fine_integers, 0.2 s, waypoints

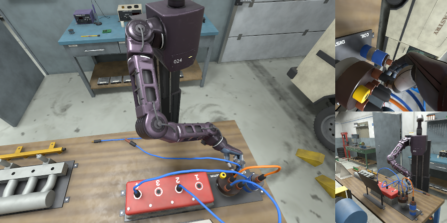R 537 17 156, 84 -29 -46, 29 95 -8, 10, tips 10 27 104, 19 50 105, 4 50 104, -8 36 47, -19 35 43. Base. Camera 585 -334 803, -56 31 -77, 49 87 -1
53676,1692,15591,2508,20482,-2624,1023,953,2704,10429,1918,4964,10528,446,5010,10356,-832,3595,4719,-1860,3478,4264,0,0,0

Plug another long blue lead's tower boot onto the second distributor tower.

53666,980,14050,2502,20628,-2752,0,2190,7623,6618,1445,2216,8949,377,2738,8960,-839,3606,4710,-1838,3479,4246,2,-7,-3
